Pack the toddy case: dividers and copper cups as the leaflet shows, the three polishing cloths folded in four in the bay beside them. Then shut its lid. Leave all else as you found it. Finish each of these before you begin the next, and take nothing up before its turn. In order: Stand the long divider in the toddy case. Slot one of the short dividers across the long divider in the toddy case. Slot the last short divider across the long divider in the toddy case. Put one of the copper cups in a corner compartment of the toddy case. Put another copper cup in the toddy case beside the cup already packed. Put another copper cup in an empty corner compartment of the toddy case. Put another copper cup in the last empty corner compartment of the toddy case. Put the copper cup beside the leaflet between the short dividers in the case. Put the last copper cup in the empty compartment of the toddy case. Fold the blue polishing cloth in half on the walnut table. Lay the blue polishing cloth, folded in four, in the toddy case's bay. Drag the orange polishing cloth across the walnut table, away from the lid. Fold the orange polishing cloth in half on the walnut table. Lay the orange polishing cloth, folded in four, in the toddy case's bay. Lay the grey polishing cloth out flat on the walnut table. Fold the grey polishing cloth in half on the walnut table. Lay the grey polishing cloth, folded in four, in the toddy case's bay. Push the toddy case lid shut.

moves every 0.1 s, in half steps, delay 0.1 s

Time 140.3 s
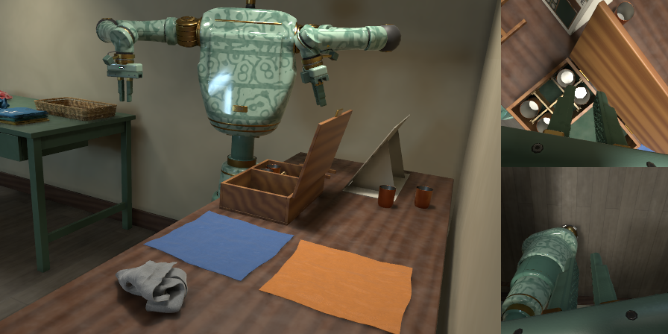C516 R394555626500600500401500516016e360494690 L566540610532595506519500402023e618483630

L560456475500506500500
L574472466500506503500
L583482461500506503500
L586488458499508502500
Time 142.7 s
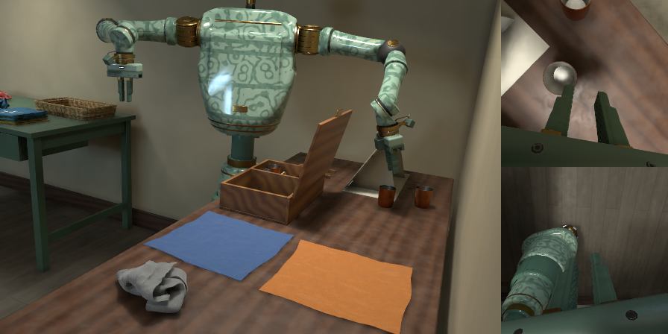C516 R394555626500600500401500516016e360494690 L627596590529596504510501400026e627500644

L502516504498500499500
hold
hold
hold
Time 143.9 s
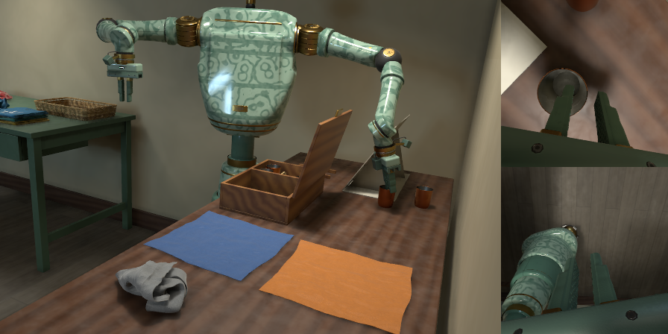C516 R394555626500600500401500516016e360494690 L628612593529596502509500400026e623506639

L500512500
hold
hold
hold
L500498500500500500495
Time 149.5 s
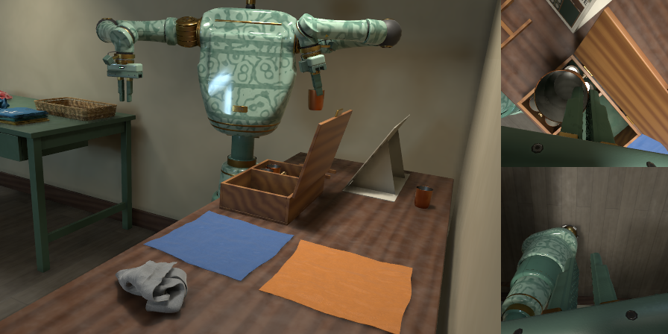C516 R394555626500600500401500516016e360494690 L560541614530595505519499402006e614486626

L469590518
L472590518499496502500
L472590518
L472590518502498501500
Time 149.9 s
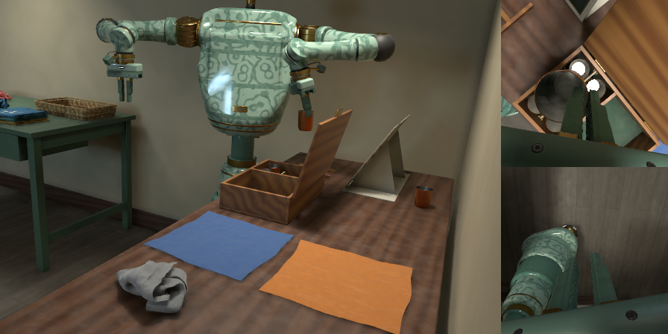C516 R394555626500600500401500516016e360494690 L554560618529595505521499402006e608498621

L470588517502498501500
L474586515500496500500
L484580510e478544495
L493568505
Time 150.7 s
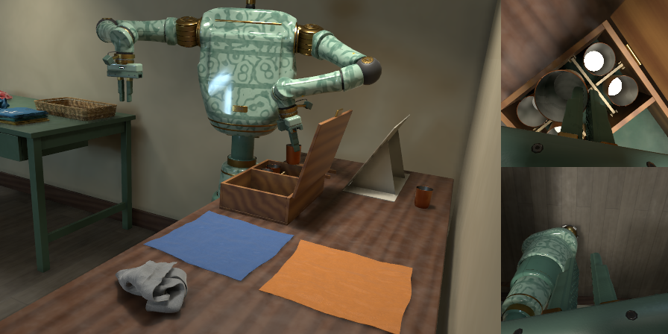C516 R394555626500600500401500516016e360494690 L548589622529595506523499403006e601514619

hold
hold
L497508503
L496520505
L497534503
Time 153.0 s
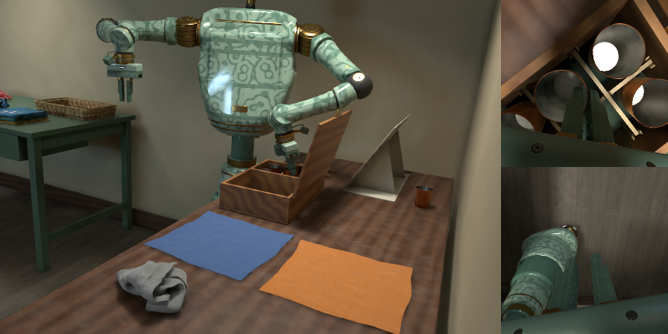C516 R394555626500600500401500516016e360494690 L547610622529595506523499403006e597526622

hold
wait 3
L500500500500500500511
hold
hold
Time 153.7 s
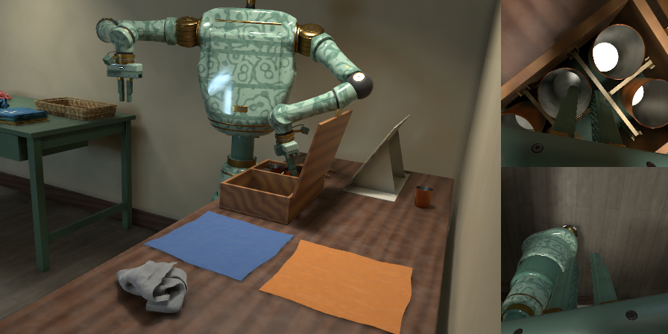C516 R394555626500600500401500516016e360494690 L547611622529595506523499403017e597526622

hold
L502484501
L502464501
L500442500
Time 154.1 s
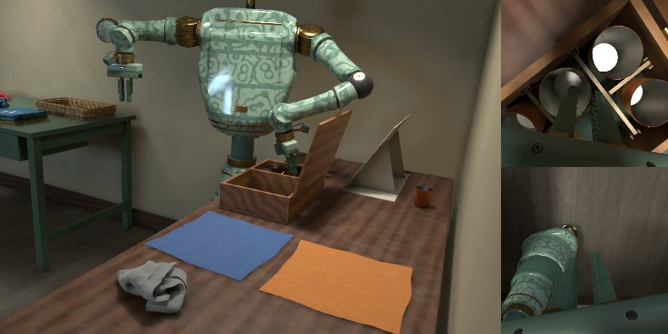C516 R394555626500600500401500516016e360494690 L548607622529595506523499403017e598525622

L500428500
L507416498500502500500
L514408493500504503503
L520406488500506503500
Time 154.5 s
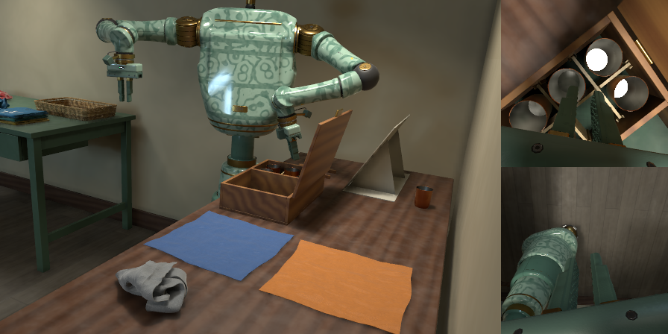C516 R394555626500600500401500516016e360494690 L549591622528596505521499402018e602515620

L526406485500508503500
L530406483500510503500
L530406483500510503500
L530406483500510503500
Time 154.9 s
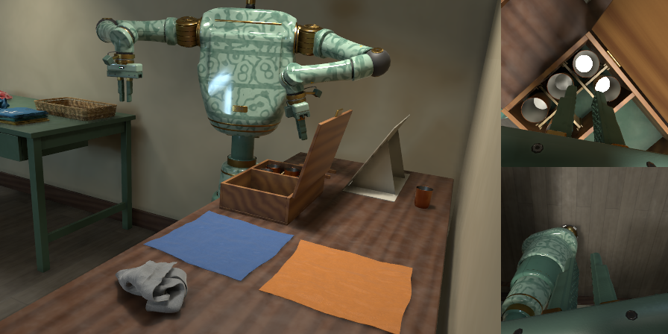C516 R394555626500600500401500516016e360494690 L554571618526597503515499401020e610503623

L530406483502510504503
L530406481502510504500e529438527
L530408481500510503500
L530408483500510503500
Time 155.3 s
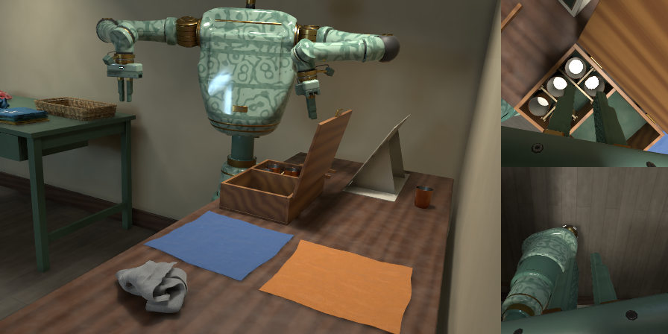C516 R394555626500600500401500516016e360494690 L560552614523597502508500400023e618491629

L531410482502510504500
L539420478502512504500
L549434473500514506503
L563454467500514506500
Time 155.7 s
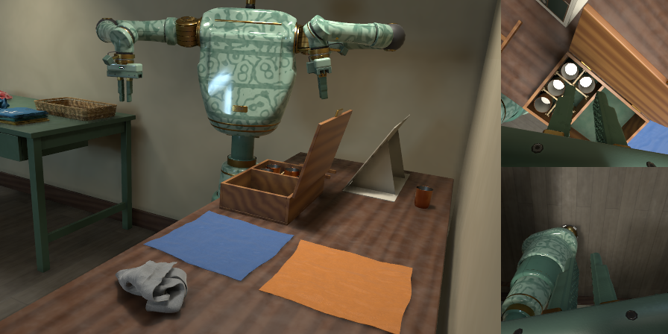C516 R394555626500600500401500516016e360494690 L568536609520598501499501400026e624484638

L575472461500516506500
L583484458499518507500
L586488458498518506500
L588494462499516504500
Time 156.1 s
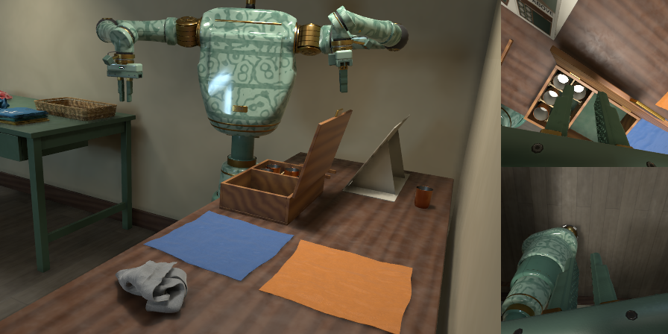C516 R394555626500600500401500516016e360494690 L584531601514599499487501401026e630485650

L587502466499514504500
L586516473499510504500
L586530482499506502500
L587542490
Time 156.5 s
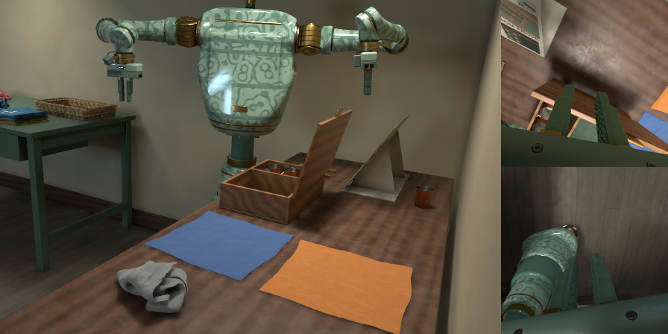C516 R394555626500600500401500516016e360494690 L602534595511599498479500402026e633488658

L589548494
L588550496
L586552497
L586552497
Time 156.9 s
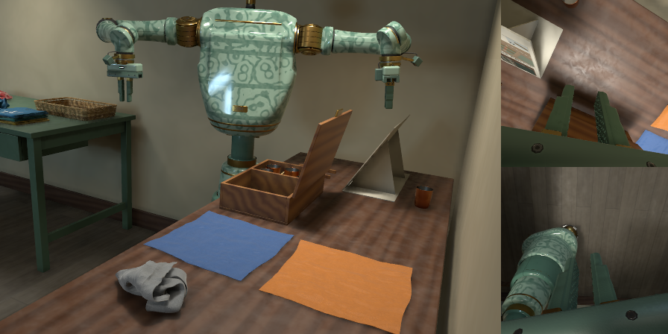C516 R394555626500600500401500516016e360494690 L620544594511599498479500402026e635491664

L586550497
L585550496
L584552498
L584552498
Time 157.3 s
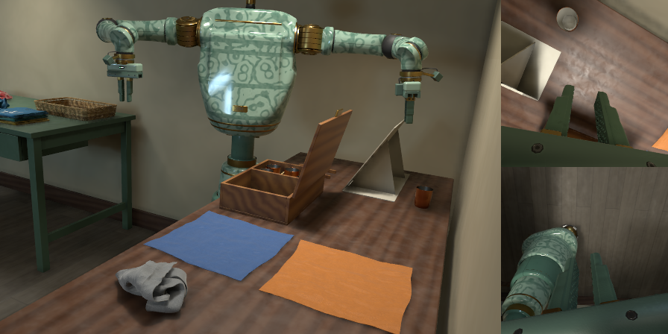C516 R394555626500600500401500516016e360494690 L637555593511599498479500402026e635492666

L581554498
L571562500
L558570502
L543582508
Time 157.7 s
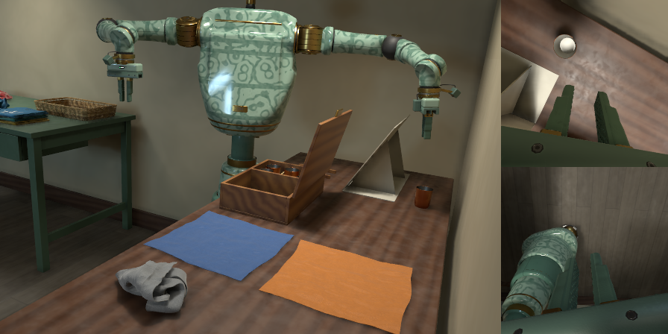C516 R394555626500600500401500516016e360494690 L652567593511599498479501402026e634493663

L528590511
L522594514
L520594514e491512464
L514586512
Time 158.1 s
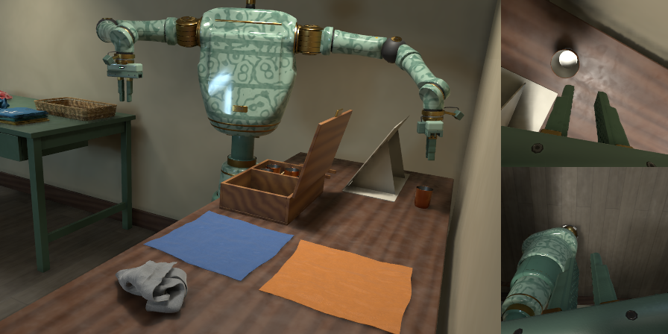C516 R394555626500600500401500516016e360494690 L658587596511599498479501402026e633495657

L509570508
L505552510
L502534507
L502518504
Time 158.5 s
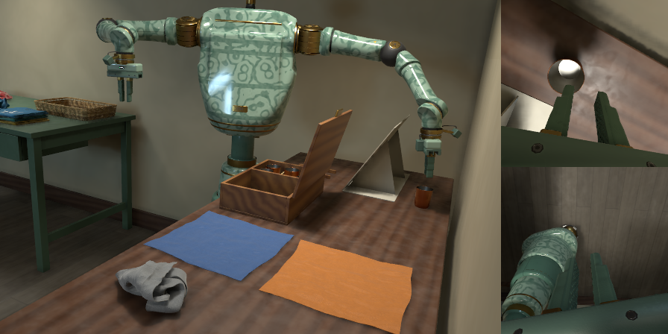C516 R394555626500600500401500516016e360494690 L659598598512599498479500402026e630499652

hold
hold
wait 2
L500508500
L500520500
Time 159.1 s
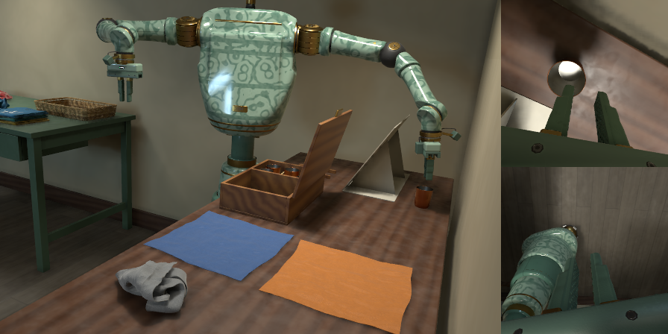C516 R394555626500600500401500516016e360494690 L659599598512599498479500402026e630499651

L500536500
L503544500
L502548501
L500548500497500500500
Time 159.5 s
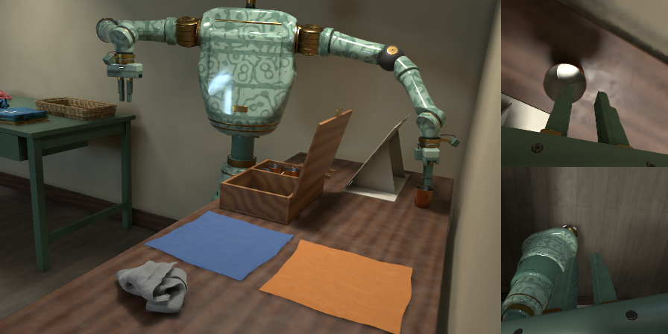C516 R394555626500600500401500516016e360494690 L660607598512599498479500402026e627505646

L500538500
L500524500
L500510500
L500504500
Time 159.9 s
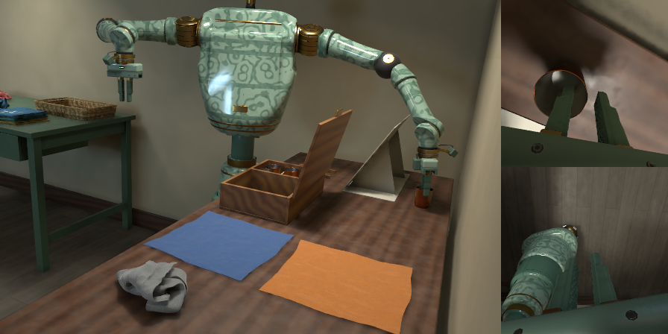C516 R394555626500600500401500516016e360494690 L660614598511599497479499402026e625510644

hold
hold
L500498500500500500495
hold
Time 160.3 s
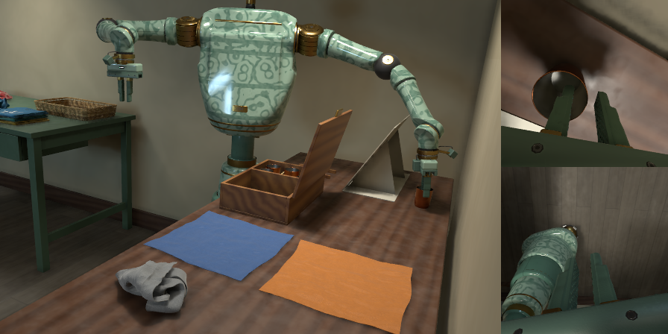C516 R394555626500600500401500516016e360494690 L660614598511599497479499402026e625510644

L500498500500500500495
hold
L500500503500500500495
hold
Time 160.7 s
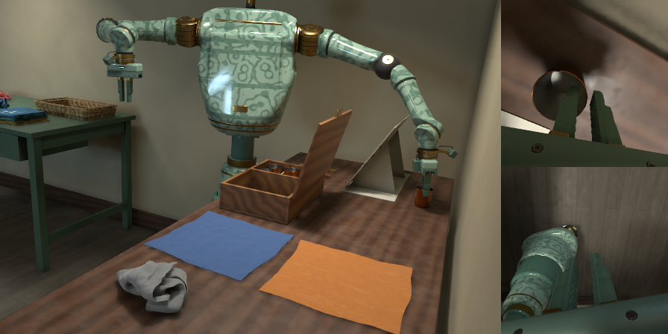C516 R394555626500600500401500516016e360494690 L660614598511599497479499402011e625510644

L500500500500500500497
hold
L500500500500500500497
hold
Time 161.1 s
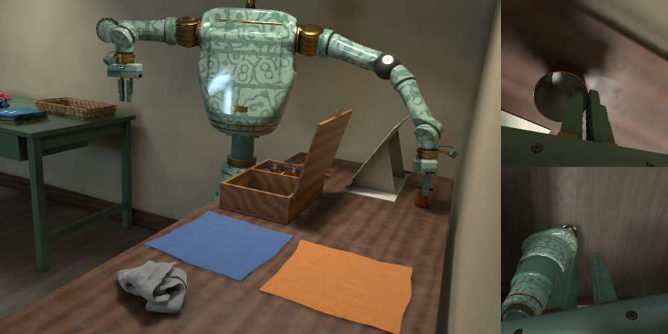C516 R394555626500600500401500516016e360494690 L660614598512599497479499402006e625510644

hold
L498500499500500500505
hold
hold
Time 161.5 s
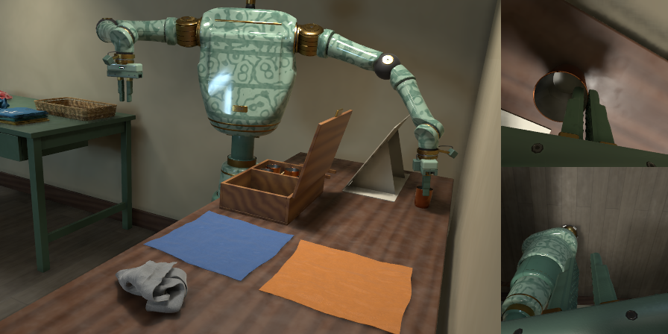C516 R394555626500600500401500516016e360494690 L660614598512599498479500402005e625510644

hold
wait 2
L500484500
L500466500
L501442498
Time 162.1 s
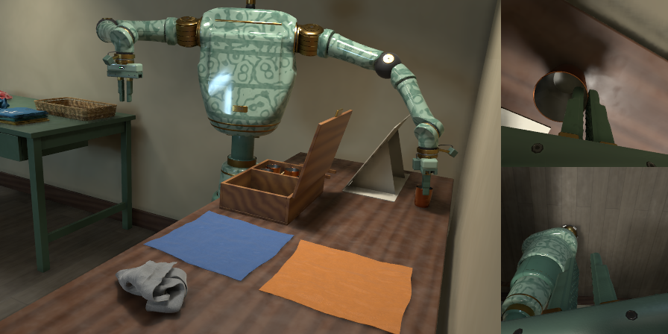C516 R394555626500600500401500516016e360494690 L660612598512599497479500402005e625509644

L497426495
L493412486
L491406482
L487402481
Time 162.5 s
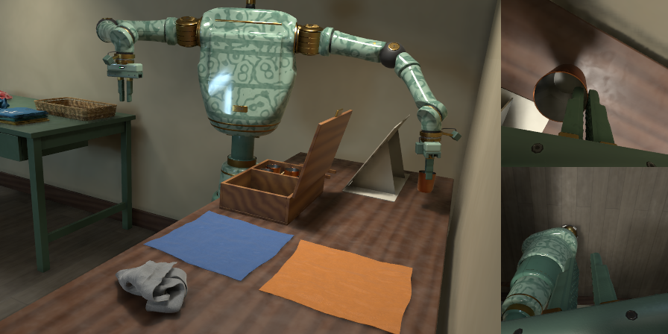C516 R394555626500600500401500516016e360494690 L659594595512599497479499402005e631498652

L483402483
L475404486
L468406491
L461408496
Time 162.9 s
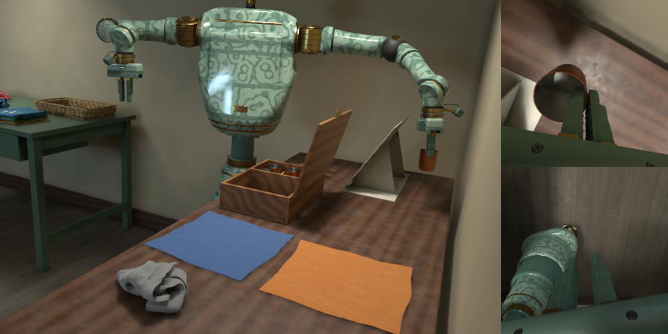C516 R394555626500600500401500516016e360494690 L654574592512599497479499402005e634493660

L457408498
L454408498
L454408498502502501500
L454412498
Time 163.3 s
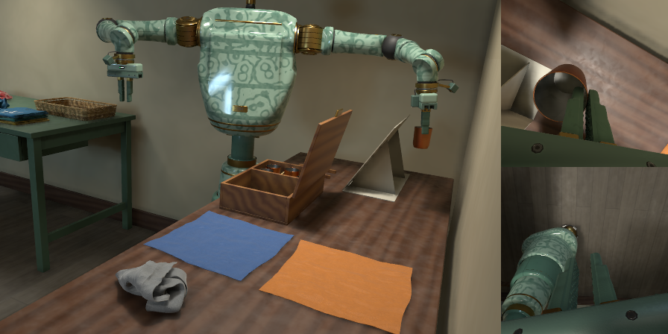C516 R394555626500600500401500516016e360494690 L645555592512599497479499402005e635492665

L450416500502504501500
L439422501502512501500
L431430501502518501500
L421438504502526501500
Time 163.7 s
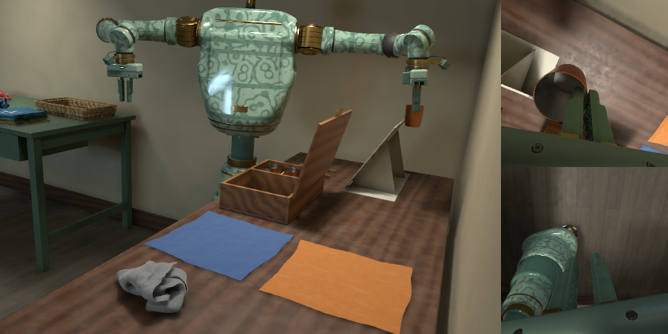C516 R394555626500600500401500516016e360494690 L633539592512599496472499404005e635491666

L414444506502532501500
L411448506502534501500
L411450506502534501500
L410450507502534501500
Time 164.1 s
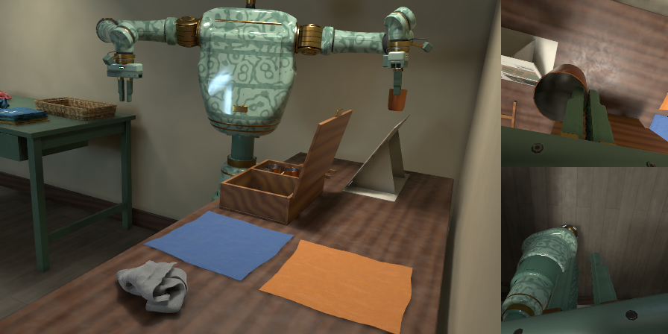C516 R394555626500600500401500516016e360494690 L616528593510599494452500412005e634489663

L410450507502534501500
L411454509502534501500
L414462511502536501500
L419476518502536501500e489480475
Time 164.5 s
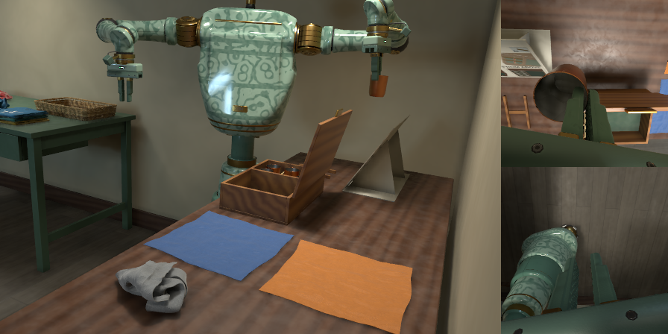C516 R394555626500600500401500516016e360494690 L598519595509599492432500426005e632486656

L421490525502536501500
L426502529500536500500
L429510531500538500500
L430512533502538501500
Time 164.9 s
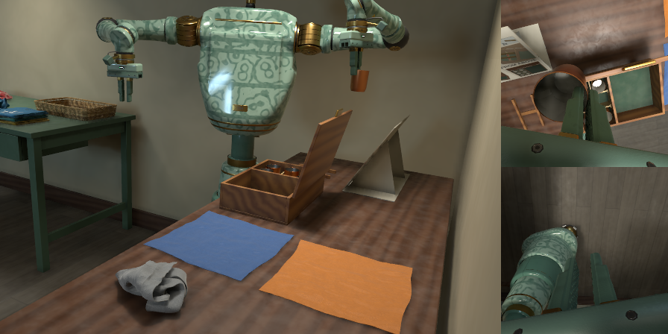C516 R394555626500600500401500516016e360494690 L583518600507599489416500446005e631483653

L430512533502538501500
L430512533502538501500
L433516532502538501500e488492474
L440526525502536501500e488494474
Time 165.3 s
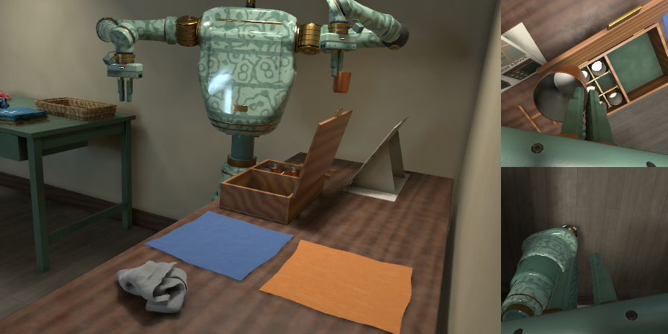C516 R394555626500600500401500516016e360494690 L569521607504599488405500470005e629482648

L448538518502536501500e487496476
L454550514502538501500e488504477
L461558512502538501500e490514478
L464562509502536501500
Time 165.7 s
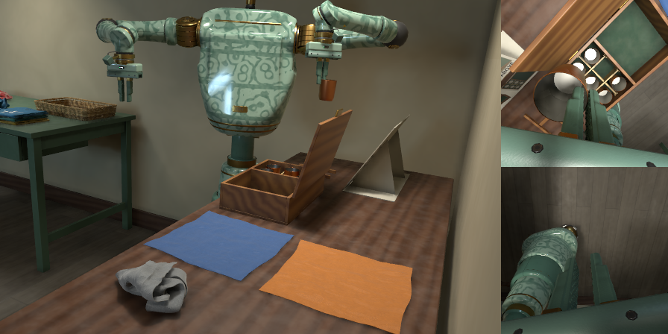C516 R394555626500600500401500516016e360494690 L559531610500599488400500496005e626483643

L465564507500536500500
L465564507500536500500
L465562507500536500500
L466562506500536500500
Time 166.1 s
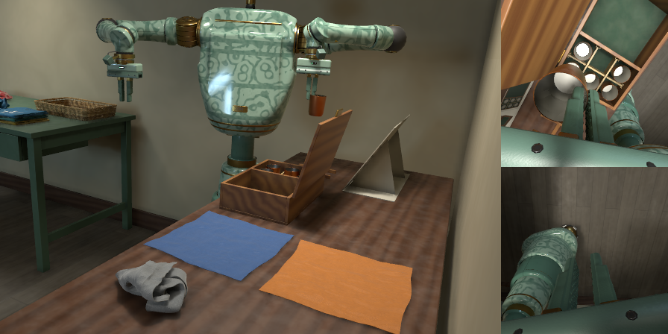C516 R394555626500600500401500516016e360494690 L552544612498599489402500521005e623487637

L468562507500536500500
L467562508499536502500
L465562507499536502500e476516469
L465562507500536500500e472516465
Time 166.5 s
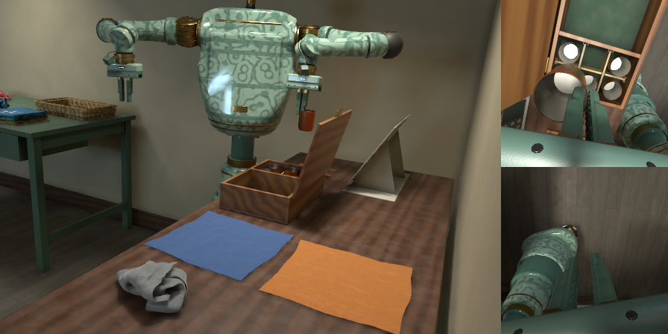C516 R394555626500600500401500516016e360494690 L545557614494599490411500546005e619492631

L465560507500536500500e469520466
L467562508500536500500
L468562507500536500500
L468562507500534500500
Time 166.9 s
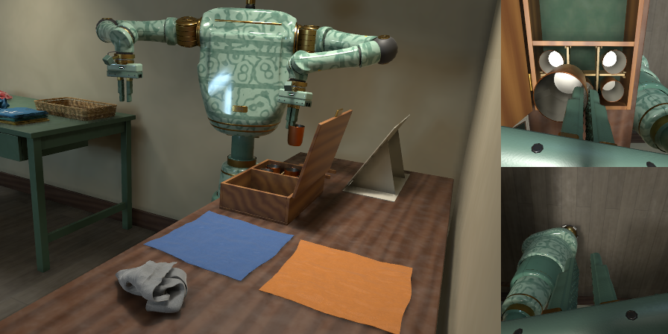C516 R394555626500600500401500516016e360494690 L538571615492599492426500568005e612497624

L471564507499530502500
L480564504499520502500
L492562504500510500500
L499550502
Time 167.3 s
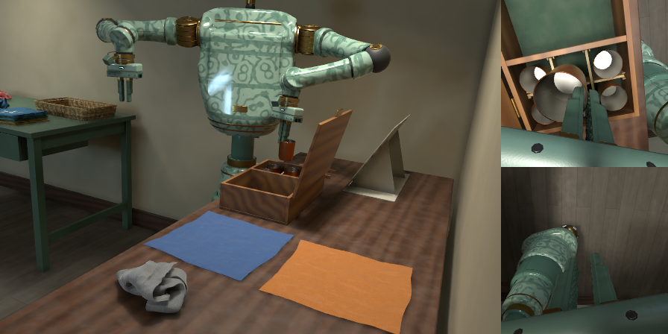C516 R394555626500600500401500516016e360494690 L534584616491599493438499578005e607505620

L502534501
L500516500
hold
hold
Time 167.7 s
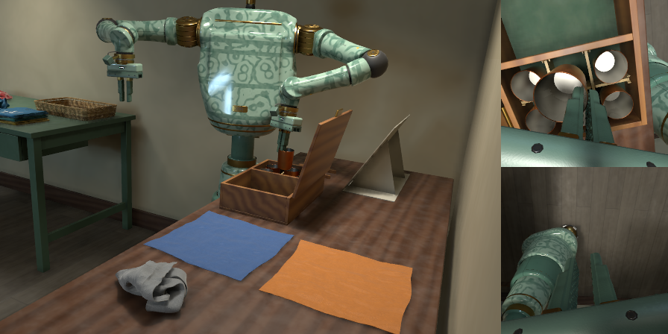C516 R394555626500600500401500516016e360494690 L534589616491599493438500579005e606507620

hold
L501508498
L501520498
L501536498
L501544498
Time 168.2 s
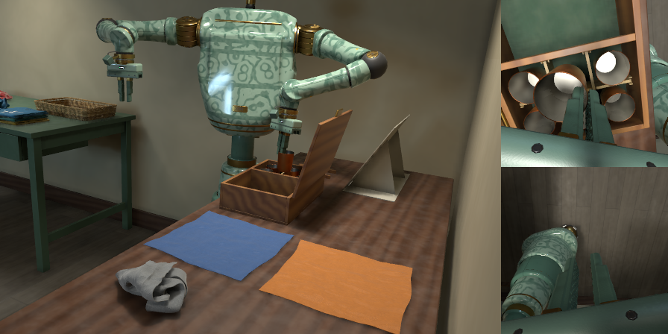C516 R394555626500600500401500516016e360494690 L534593616491599493438499578005e605510621

L500550500e488522498
L500548500
L500548500
L502548501
